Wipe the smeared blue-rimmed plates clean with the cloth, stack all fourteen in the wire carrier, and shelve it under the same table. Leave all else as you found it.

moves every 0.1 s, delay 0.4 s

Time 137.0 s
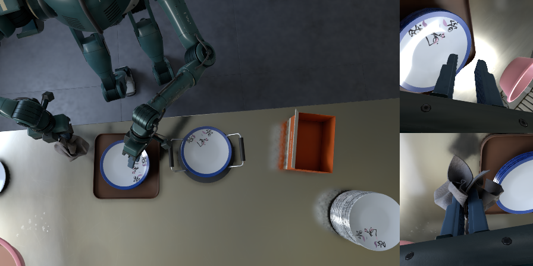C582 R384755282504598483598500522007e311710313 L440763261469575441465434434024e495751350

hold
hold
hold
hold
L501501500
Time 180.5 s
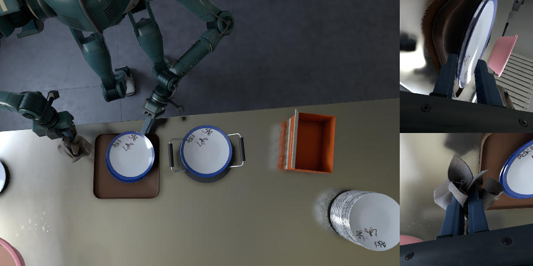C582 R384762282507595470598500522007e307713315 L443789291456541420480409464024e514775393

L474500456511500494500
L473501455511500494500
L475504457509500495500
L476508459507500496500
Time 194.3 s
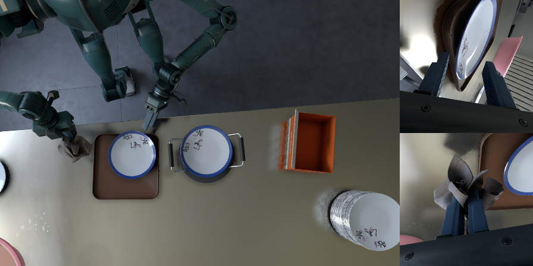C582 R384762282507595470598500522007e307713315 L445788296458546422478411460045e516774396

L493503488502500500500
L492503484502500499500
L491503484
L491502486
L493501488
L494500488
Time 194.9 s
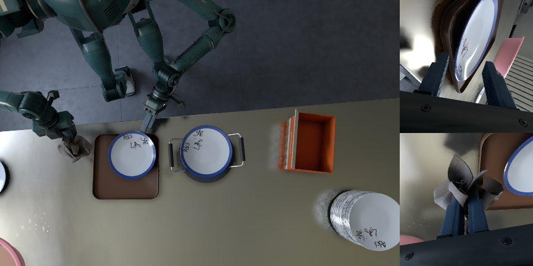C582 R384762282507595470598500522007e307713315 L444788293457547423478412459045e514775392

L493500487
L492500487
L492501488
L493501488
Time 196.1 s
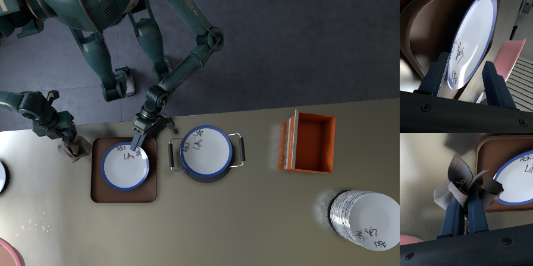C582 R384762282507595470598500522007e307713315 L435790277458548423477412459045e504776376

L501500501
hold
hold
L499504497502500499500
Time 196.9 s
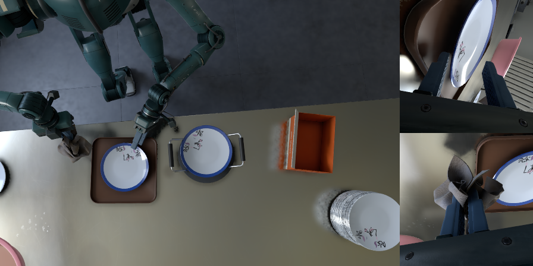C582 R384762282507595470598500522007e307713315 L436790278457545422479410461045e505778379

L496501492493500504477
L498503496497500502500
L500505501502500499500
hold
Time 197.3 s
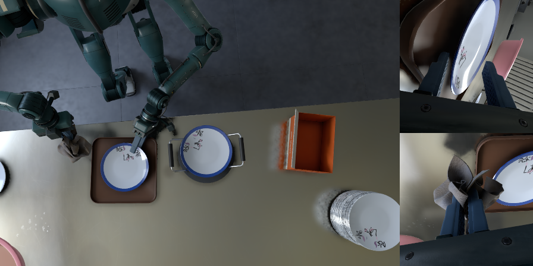C582 R384762282507595470598500522007e307713315 L434792274456543421479410462045e502778377

L500500500501500499500
L500500500
L500500500500500500478
hold
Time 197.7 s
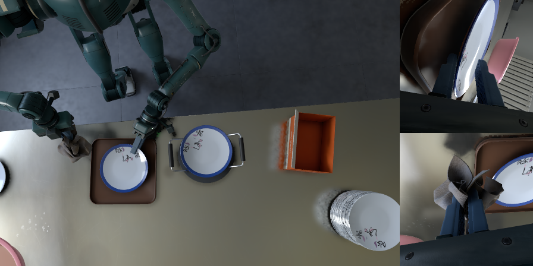C582 R384762282507595470598500522007e307713315 L433794273456540420481409464022e501780377

hold
hold
hold
hold
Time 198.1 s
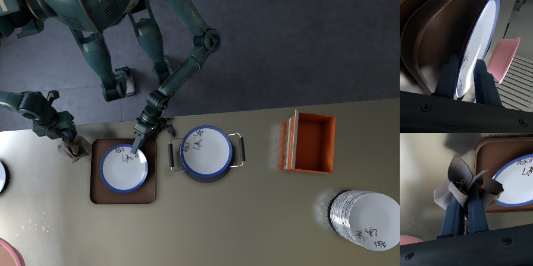C582 R384762282507595470598500522007e307713315 L433794273456541420480409464018e501779377

hold
hold
hold
R493500494500502500500 L500492500499500501500e499502501
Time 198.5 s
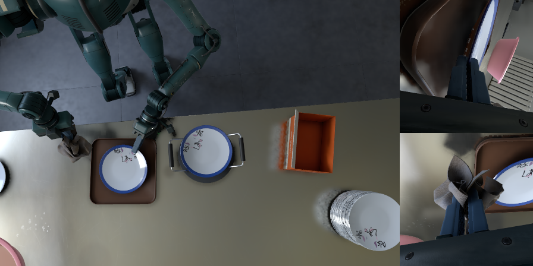C582 R384762282507595470598500522007e307713315 L433794273456540420480408465004e501779377

R486501487500505500500 L500483500497500502500
R476502478501507500500 L501472500494500503500
R469503471501509500500 L504468501493499503500
R465503467501510500500 L511464503495498502500
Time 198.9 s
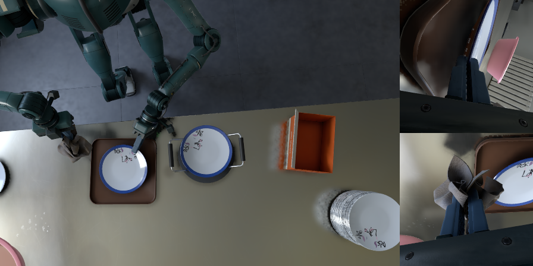C582 R384762282507595470598500522007e307713315 L433794273456540420481408465004e501780377

R463503466501511500500 L518462505498497501500
R462503465501511501500e495500504 L524460507499495501500
R462503465501511501500 L528460508499494501500
R463502466501511500500 L535466509499493501500
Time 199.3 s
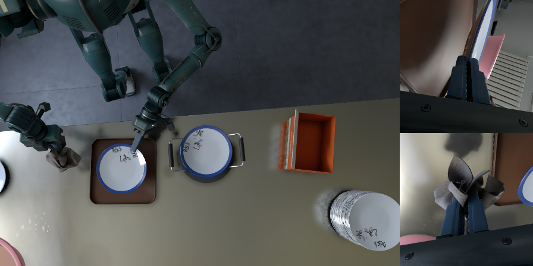C582 R373762271504596471599499510007e303715317 L435782274455533417484406471003e502779378

R463503466501511500500 L541474510499492501500
R465503467501511501500 L546485511499491501500
R468502470501510501500 L549494512499491500500
R476502477501507500500 L551499512499490500500e517494532
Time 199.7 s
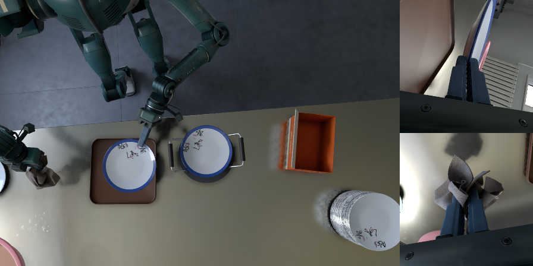C582 R356764255499596473600500494007e300716319 L446765277462533413487405470003e509774379

R485501486500504500500 L551501512499490500500e514494532
R493500493 L551501512499490500500
L550501512499490501500
R500500500500501500500 L548501511500490501500
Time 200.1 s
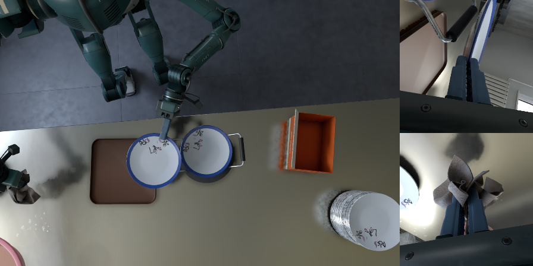C582 R341765241495597476598500478007e302717317 L467760282474533409491405469003e518768389

L543501510500491500500
L532501508499494500500
L522500506499496500500
L510499502
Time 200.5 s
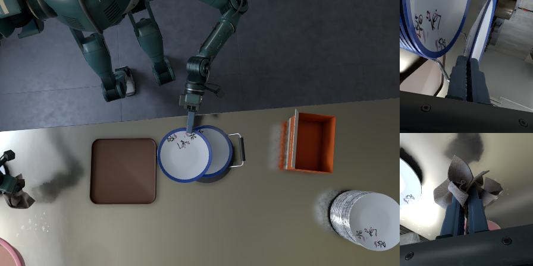C582 R339765238494597476597500476007e304717316 L489761288488532406496405468003e525764403

L503499500499499500500
hold
hold
hold
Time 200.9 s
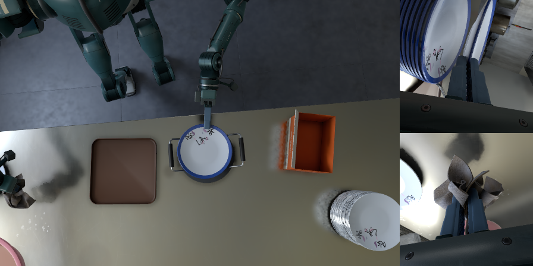C582 R339765239494597476597500475007e304717316 L502761291496532406499405468003e528759412

hold
L499499500
hold
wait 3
L499505498502500499500
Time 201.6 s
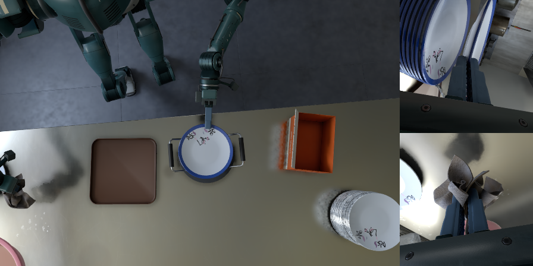C582 R339765239494597476597500476007e304717316 L502761291496532405499405468003e528759412

L499511497505500499500
L500514497506500500500
L500513497505500500500
L499511498504500500500
L500510499504500499516
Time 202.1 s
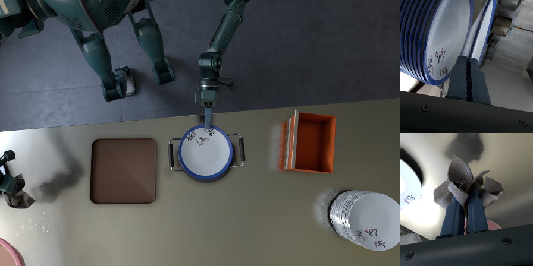C582 R339765239494597476597500475007e304717316 L501763290497535406498406465003e528759411

L501505500
hold
L500501500
hold
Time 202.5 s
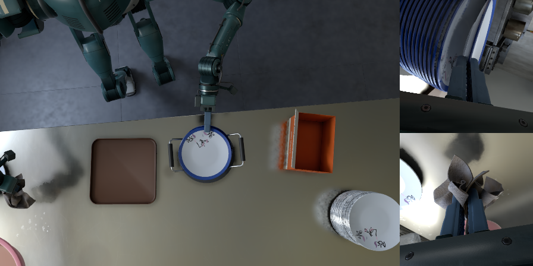C582 R339765239494597476597500475007e304717316 L501768289497543410498410457003e527760408

hold
hold
L502501503507500500500
L505502507514500500500
L505502509517500499500
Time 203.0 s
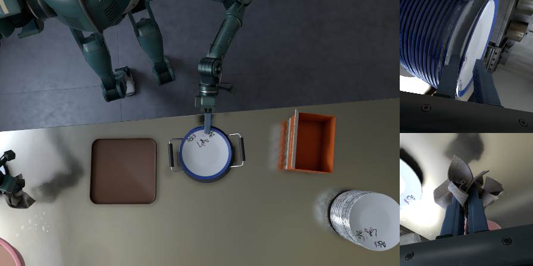C582 R339765239494597476597500476007e304717316 L501770289497544410498410456020e527760408

L504503509518500499500
L502504509519500499500
L501505511519500499506
L500503514515500500500
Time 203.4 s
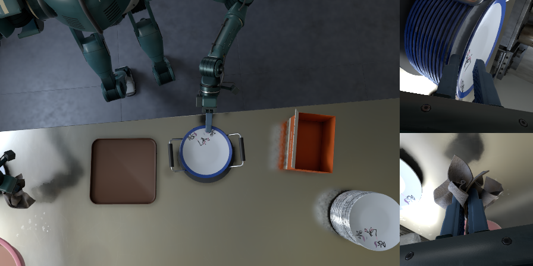C582 R339765239494597476597500475007e304717316 L503770291497556417498417444020e529757406

L500502516510500500500
L499489516
L497476514499500501514
L496478509498496506500
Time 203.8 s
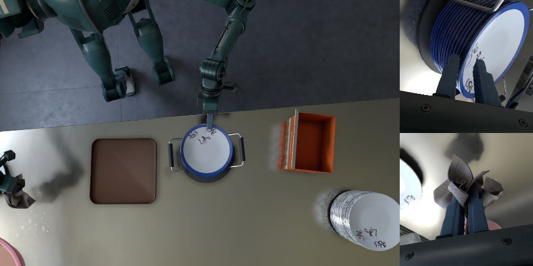C582 R339765239494597476597500475007e304717316 L504772296498576435497435424024e529753398

L495489504500491511500
L494495501502489514500
L492496500502490515500
L491496500502489515500
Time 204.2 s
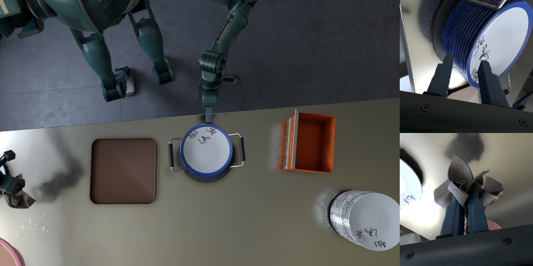C582 R339765239494597476597500476007e304717316 L503766302497579439499439421037e530749400

L491496499502489514500
L491495499502489514500
L492495499502489515500
L491496499502489515500
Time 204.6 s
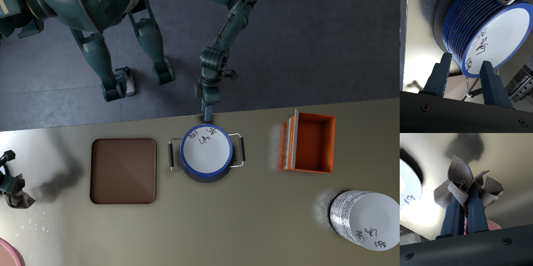C582 R339765239494597476597500475007e304717316 L500763303490579439524443422039e530750399

L491496499502490514500
L491495499501490514500
L491495499501489514500
L491496499502489515500
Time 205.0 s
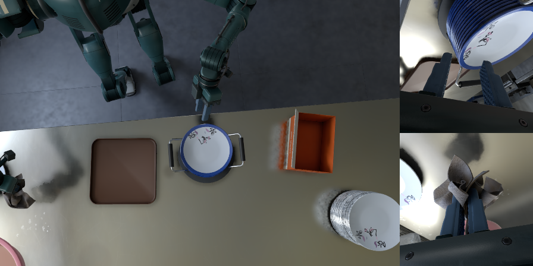C582 R339765239494597476597500475007e304717316 L496761302484578440549453426039e529751398

L491495499502489515500
L491495499502489514500
L491495499502489514500
L492496498502489515500
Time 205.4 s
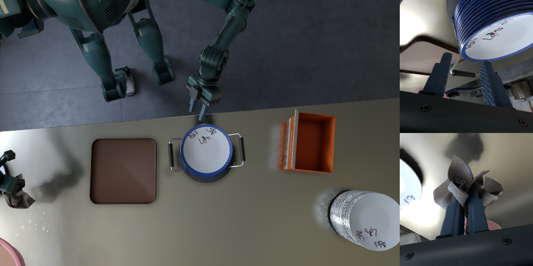C582 R339765239494597476597500475007e304717316 L492759302477575438569468435039e529753397

L492496498502489515500
L492495499502490514500
L492495499502490514500
L491495498502489515500
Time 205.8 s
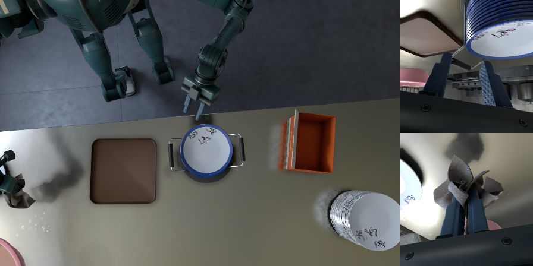C582 R339765239494597476597500475007e304717316 L488757301471571436584487448039e528755396

L492495498502489515500
L492495499502489514500
L492495499501489514500
L492495498501489514500
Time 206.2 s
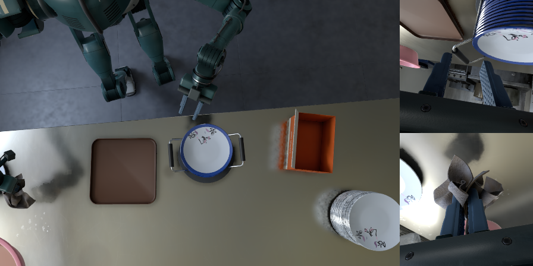C582 R339765239494597476597500475007e304717316 L484755300467566433592508463039e527757396

L492495498502489514500
L492495499502489515500
L493495499502489515500
L493495498502489514500
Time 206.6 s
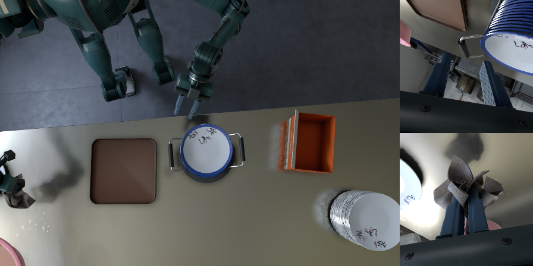C582 R339765239494597476597500476007e304717316 L481753300465560428593530479039e525760396

L492495498502489514500
L492495498502489515500
L493495499502489515500
L493495499501490514500
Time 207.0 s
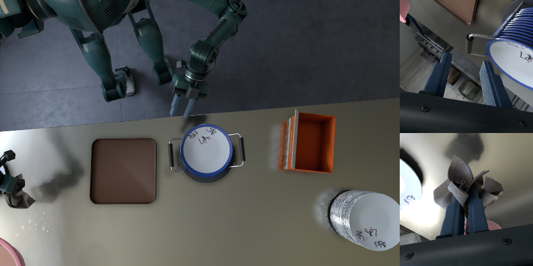C582 R339765239494597476597500475007e304717316 L478750299465554424586550496039e523764396

L494496498501491512500
L495497498501493510500
L497498499501495506500
L498499500501497503500
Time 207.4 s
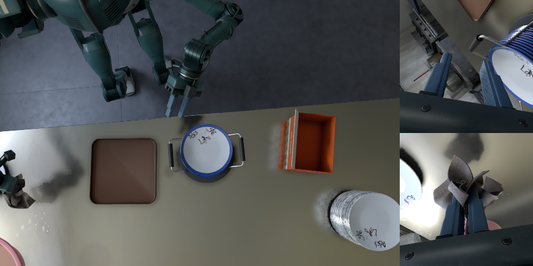C582 R339765239494597476597500475007e304717316 L474748298467549419573568511039e521767394

hold
hold
hold
hold
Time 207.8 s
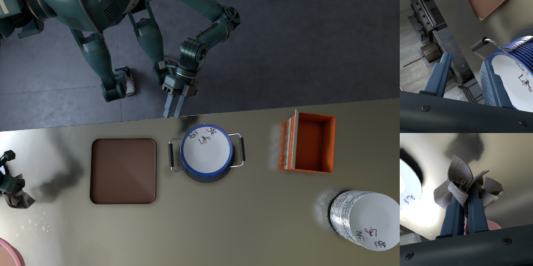C582 R339765239494597476597500475007e304717316 L472747298469546417562576519039e518770392

hold
L501501500
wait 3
B502501503
B507505511
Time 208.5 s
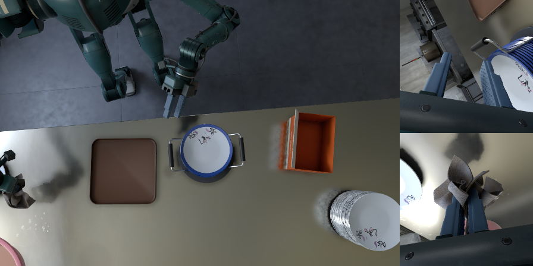C582 R339765239494597476597500475007e304717316 L472747298469546417562576519039e518770392

L501500500 B513510523
B520516536
B526521547
B532525556
B536528564
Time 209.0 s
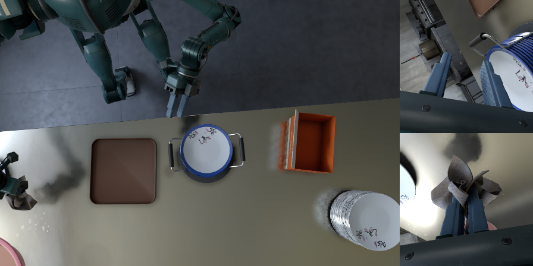C582 R344765236495597476597500478007e306717314 L476747298471546416561576520039e519770393

B538531570
B540533574
B541534576
B541533575
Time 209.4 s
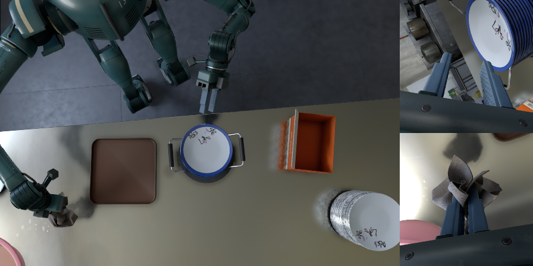C582 R384765221499597475600500493007e332717295 L506747303484546413557576530039e532770402

B540533573
B538531569
B534528562
B529524554
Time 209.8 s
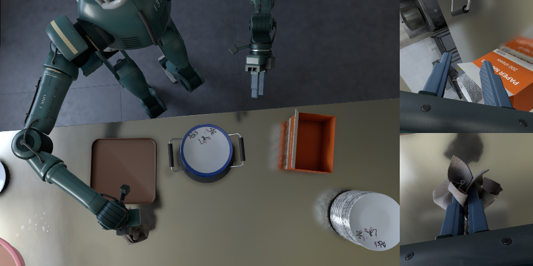C582 R447765211504597476599500516007e378717271 L547747318504546411549576542039e549770420

B525519545
B519514534
B512509523
B505504510
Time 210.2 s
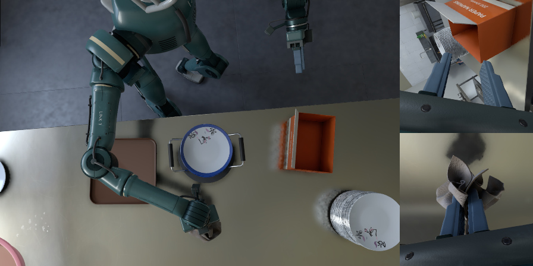C582 R504765214509597477594500535007e426717258 L580747339522546414540576551039e562770440

hold
R499500499
hold
hold
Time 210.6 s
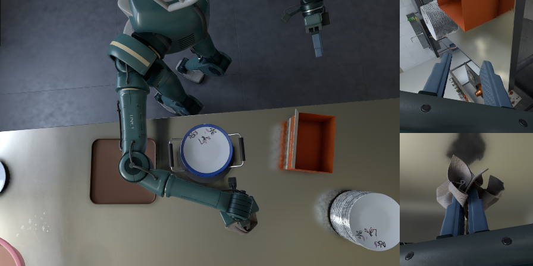C582 R530765219511597478590500544007e452717256 L593747351530546416535577554039e567770452

R500500500
hold
hold
hold
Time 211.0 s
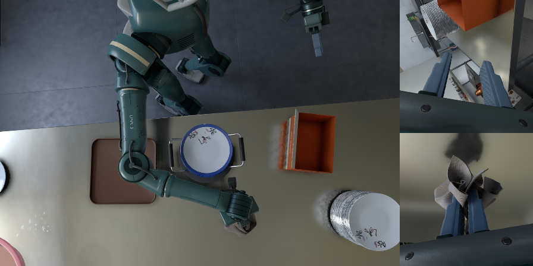C582 R529765219511597478590500544007e452717256 L593747351530546416535576554039e567770452

R500501499
R502508496497500499500
R505517491494499497500
R508528484490499495500
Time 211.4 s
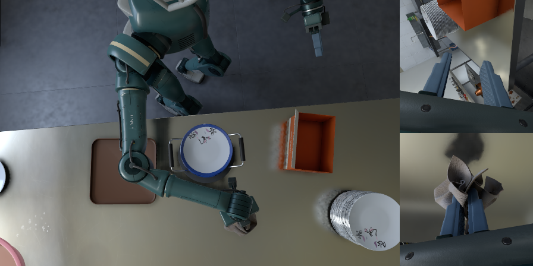C582 R529765219511597478590500544007e452717256 L593747351530546416535576554039e567770452

R510537478487499494500
R511541477485499493500
R511540478485499492500
R509533483489499494500
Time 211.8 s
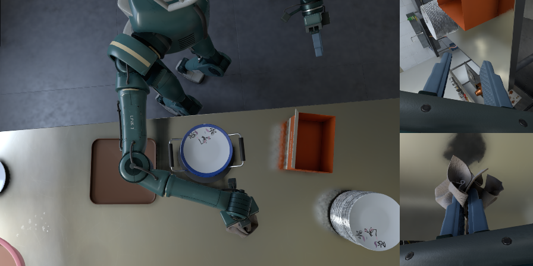C582 R530770216514595472590500544007e452719256 L593747351530546416535576554039e567770452

R505526490493499497500
R503521496
R501516498499500499500
R499509499
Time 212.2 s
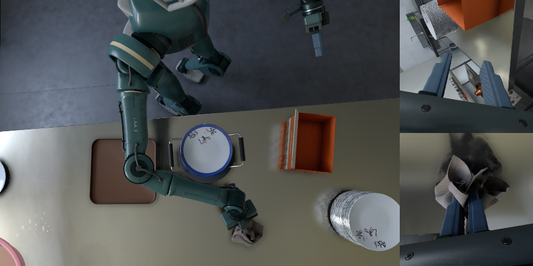C582 R535788206523585453589500545007e452726255 L593747351530546416535576554039e567770452

hold
hold
hold
hold
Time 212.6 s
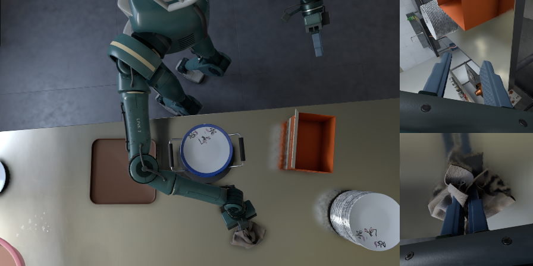C582 R536796204525583449589500545007e454730256 L593747351530546416535576554039e567770452

hold
R499500500
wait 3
R500500500500500500540
R500500500500500500540
R500500500500500500540
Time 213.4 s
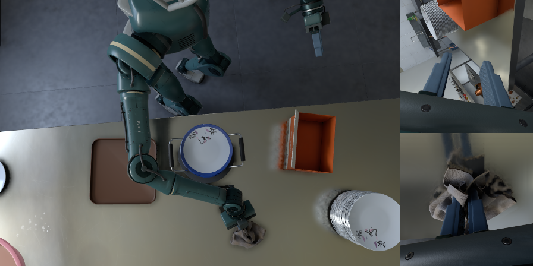C582 R536796204525583449589500545007e454730256 L593747351530546416535576554039e567770452

R500500500500500500535
hold
hold
hold
hold
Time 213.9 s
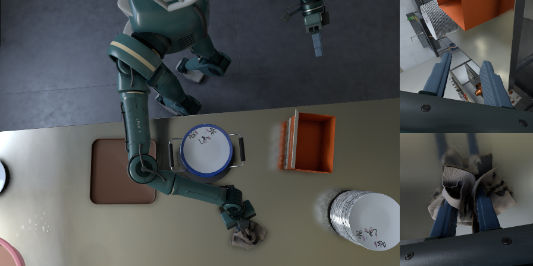C582 R536796204525583449589500545029e454730256 L593747351530546416535576554039e567770452

R499496501
R498488504
R496477508
R495469511
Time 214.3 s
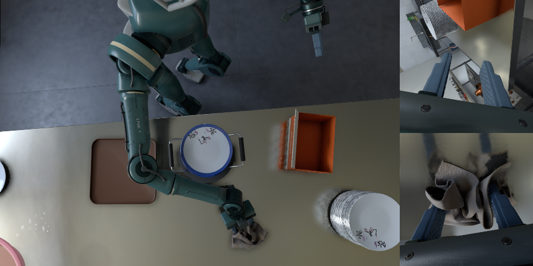C582 R536796204525583449589500545055e454730256 L593747351530546416535576554039e567770452

R495464512
R495464513
R496464515501500499483e487485501
R498464518501499497500
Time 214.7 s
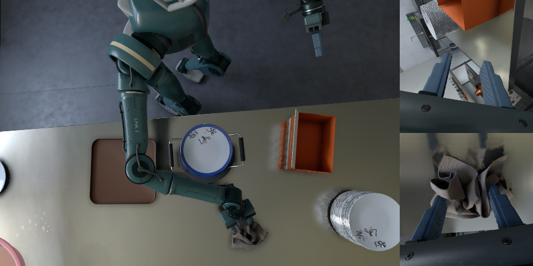C582 R535791206525582449589500545055e451728255 L593747351530546416535576554039e567770452

R502464523503498495500
R507462529505496492500
R510463535507494490500
R512466539507494489500
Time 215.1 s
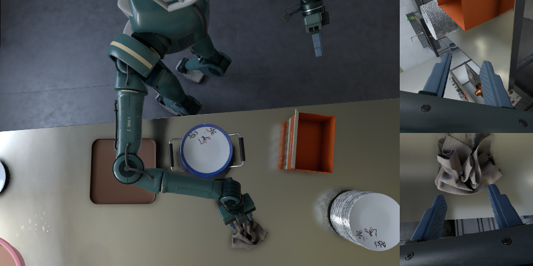C582 R532775212526582450589499545055e445722255 L593747351530546416535576554039e567771452

R513475542507494488500
R513485544508493487500
R514492545509492486500
R514497546509492485500e488504501
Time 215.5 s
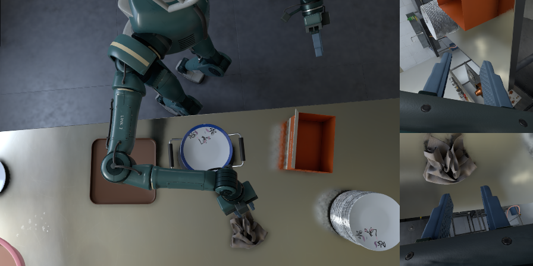C582 R534758225538582457585486550038e439719256 L593747351530546416535576554039e567771452

R514499547508492485500e489504501
R513498548508492486500e492503501
R513498548509492486500
R513497548509492486500
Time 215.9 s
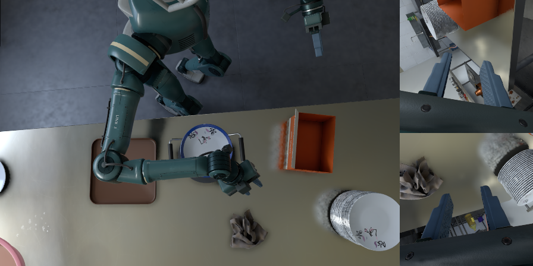C582 R539751242555578469577467555038e434720256 L593747351530546416535576554039e567771452

R512498547508492486500
R512497545508493486500
R510498538507494489500
R506498527505495492500
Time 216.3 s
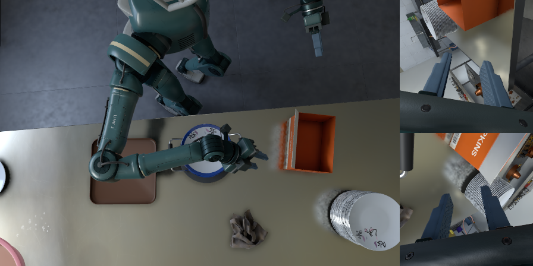C582 R546750265575565489558442557038e431721257 L593747351530546416535576554039e567770452

R503498515503497495500
R501500506
hold
hold
